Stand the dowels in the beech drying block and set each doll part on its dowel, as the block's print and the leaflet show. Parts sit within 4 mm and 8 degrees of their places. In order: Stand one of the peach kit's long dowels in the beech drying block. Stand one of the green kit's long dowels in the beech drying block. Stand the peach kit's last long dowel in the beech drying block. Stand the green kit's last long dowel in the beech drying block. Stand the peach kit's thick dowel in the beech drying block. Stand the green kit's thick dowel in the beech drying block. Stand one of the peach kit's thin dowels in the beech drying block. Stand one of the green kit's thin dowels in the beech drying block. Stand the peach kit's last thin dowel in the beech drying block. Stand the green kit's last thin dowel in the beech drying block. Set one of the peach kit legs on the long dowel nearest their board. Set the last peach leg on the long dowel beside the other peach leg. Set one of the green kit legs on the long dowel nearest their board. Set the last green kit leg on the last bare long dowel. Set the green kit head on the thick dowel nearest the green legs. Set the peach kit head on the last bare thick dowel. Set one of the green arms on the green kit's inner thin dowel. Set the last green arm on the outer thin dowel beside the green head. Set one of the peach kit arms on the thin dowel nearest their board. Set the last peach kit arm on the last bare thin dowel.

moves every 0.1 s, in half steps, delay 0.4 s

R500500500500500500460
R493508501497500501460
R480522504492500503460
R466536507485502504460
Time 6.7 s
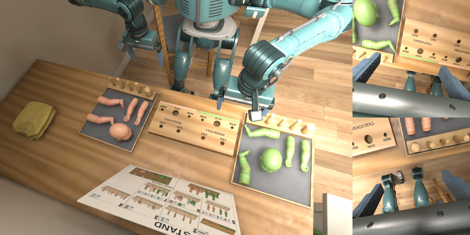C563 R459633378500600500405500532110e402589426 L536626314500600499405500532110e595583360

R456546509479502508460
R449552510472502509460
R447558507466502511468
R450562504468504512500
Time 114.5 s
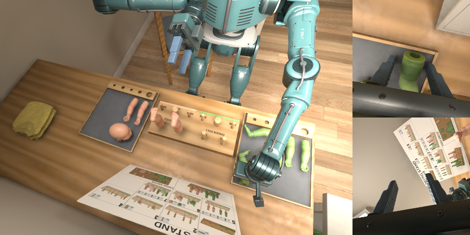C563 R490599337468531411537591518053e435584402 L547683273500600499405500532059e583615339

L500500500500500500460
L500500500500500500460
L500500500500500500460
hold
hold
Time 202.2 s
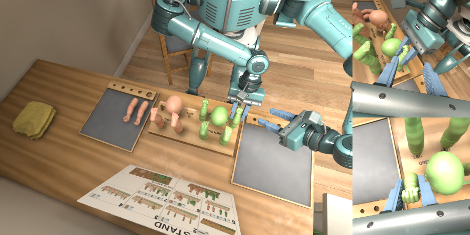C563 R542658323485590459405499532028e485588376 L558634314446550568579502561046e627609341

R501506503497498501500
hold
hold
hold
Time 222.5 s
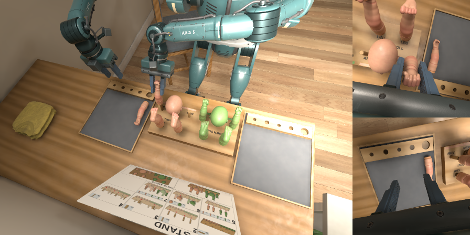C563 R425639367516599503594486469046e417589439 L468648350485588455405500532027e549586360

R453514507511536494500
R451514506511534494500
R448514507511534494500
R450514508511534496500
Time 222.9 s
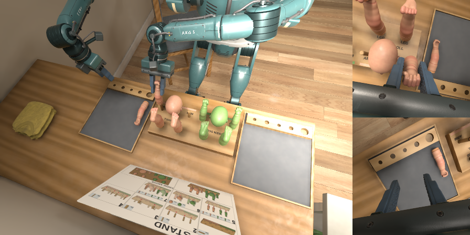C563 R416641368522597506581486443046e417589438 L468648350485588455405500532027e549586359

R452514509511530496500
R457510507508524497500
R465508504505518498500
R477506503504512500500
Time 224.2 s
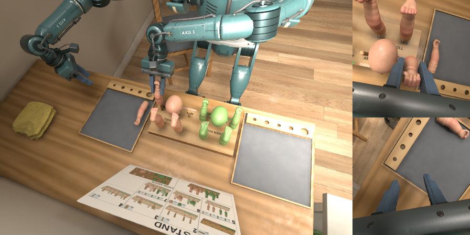C563 R395647372533594509544493410046e418593429 L468648350485588455405500532027e549586359

L500512500
L500512500
L500512500
L501512498
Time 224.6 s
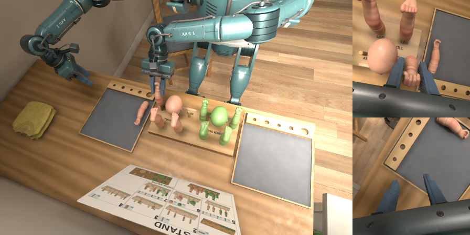C563 R395647372533594509544493410046e418593429 L468649350485588455405500532027e549586359

L499510497501500498500
L499510497503500499500
L499512497503500499500
L500512496503500499500
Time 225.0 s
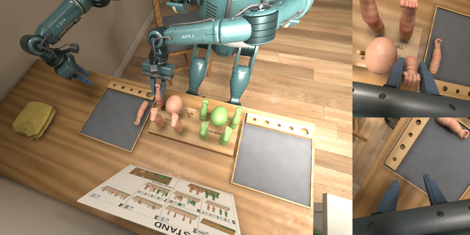C563 R395647372533594509544493410046e418593429 L468652350485588455405500532027e548588359

L499510497
L499510497503500499500
L499512497
L500512500
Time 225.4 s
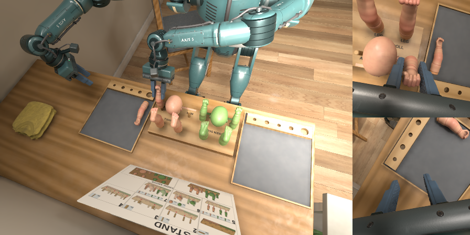C563 R395647372533594509544493410046e418593429 L468654349486589457405500532027e548590359

L500510500
L500510500
L500510500
L501510503497500501500
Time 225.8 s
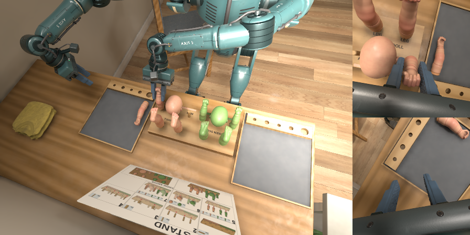C563 R395647372533594508544493410046e418593429 L467657349486590458405500532027e547591359

L502510505497500503500
L502510505497500503500
hold
hold
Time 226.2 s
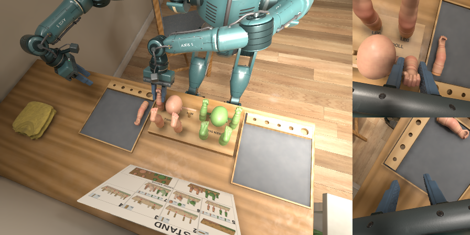C563 R395647372533594509544493410046e418593429 L467659349486590458405500532027e547593359

hold
L500500500500500500512
hold
hold
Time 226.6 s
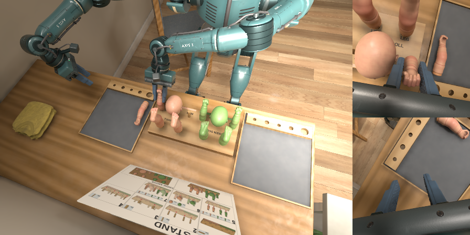C563 R395647372533594509544493410046e418593429 L468661350485589456405500532027e547593358

hold
hold
hold
R517504497499496502500 L502480510
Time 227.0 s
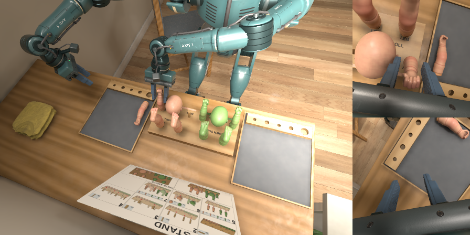C563 R395647372533594509544493410046e418593429 L468661350485589456405500532039e547593358

R537508490497490503500 L507458519
R557510486495484506500e497490521 L512436527e511456505
R568512480494478508500e499488517 L514426533499502502500e518448504
R581512477493472510500e499490513 L522424523500514509500e542450484
R583510476490468513500e501490507 L530426507504524515500e572456462
R584510474490466513500 L534434493504530520500
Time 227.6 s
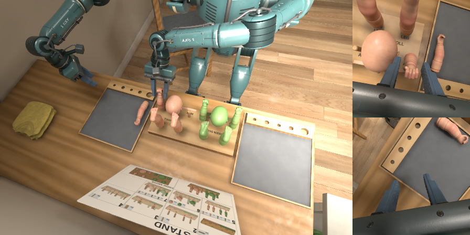C563 R400648370531595509548492413046e417593431 L469655352485589456405500532039e548590358

R581510475490466513500 L534442487503530519500
R579514476490466513500 L535448485503530519500
R573518478490466513500 L534452483504530520500
R569524478491466511500 L535454481504530520500
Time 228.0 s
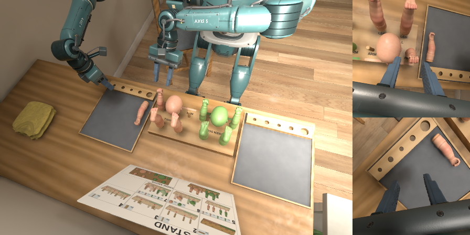C563 R415651366522597509564493424046e417591434 L473640356475588459409493541039e557580355

R567532478491466511500 L536454479504530520500
R557540482491472511500 L538456480503530519500
R543546487492478507500e510500474 L539456478502530521500e589524483
R525542494496486505500 L539454476504530521500e586528489
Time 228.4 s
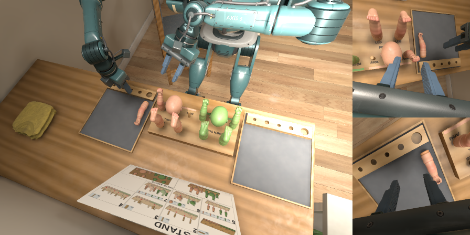C563 R434654360508600505584496446046e418589431 L482627353451582470425478562039e577578346

R508532497 L539454476504530520500
R503518499500498500500 L542454475503530519500
L545452474503530519500
L547448473504532520500
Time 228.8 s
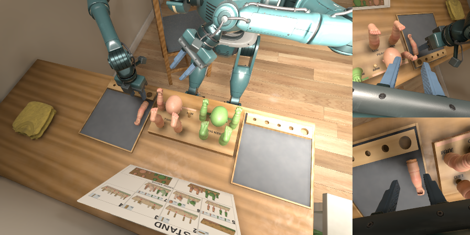C563 R445663356500600500593500464046e420589425 L490617348434574485445467577039e597582341

L549448474504530520500
L547450473503526519500
L544450476502524516500
L537458482500518511500
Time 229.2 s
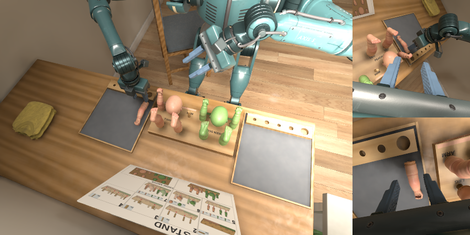C563 R446666356500600500594500466046e421590423 L500606343423563503469459586039e613591339

L528468486501512507500
L515484491501506503500
hold
L499500502
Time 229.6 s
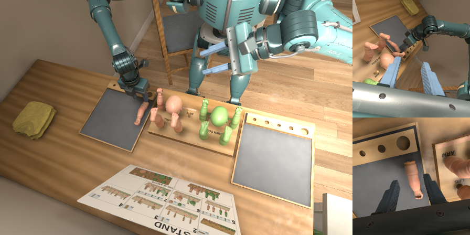C563 R446666356500600500594500466046e421590423 L510595337417553520492454589039e621599340

L499500502500500500500
hold
hold
R500516500
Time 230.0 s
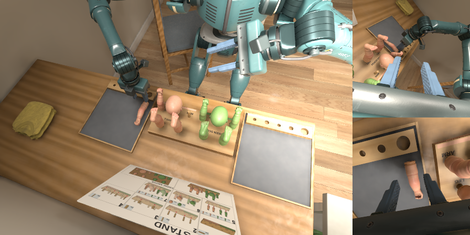C563 R446666356500600500594500466046e421590423 L513592336417551523496454589039e623600340

R500534500
R500548500
R501554498
R501552498
R501546498e496536494
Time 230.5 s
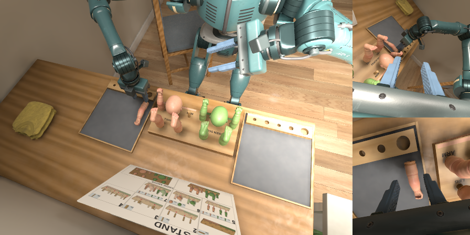C563 R446667356500600500594500466046e421590423 L513592336417551523496454589039e623600340

R500534500e496528498
R497524501e498516499
R500510500e500504500
R500504500 Le504494502
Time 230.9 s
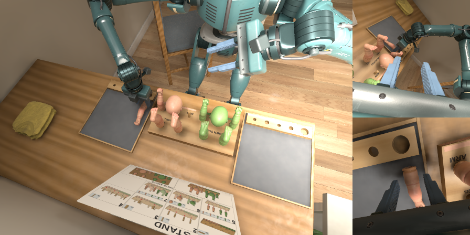C563 R446678356500600500594500465046e421595420 L513592336417551523496454589039e623600340

hold
hold
R500500500500502500460
R500500500500502500460
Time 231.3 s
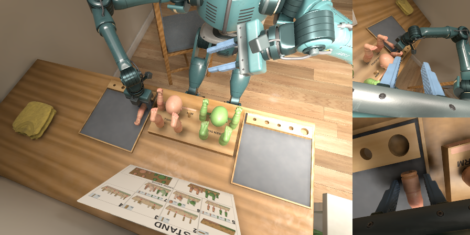C563 R446684356500600500594500465046e420599420 L513592336417551523496454589039e622600340

R500500500500500500460
R500500500500498500465
hold
hold
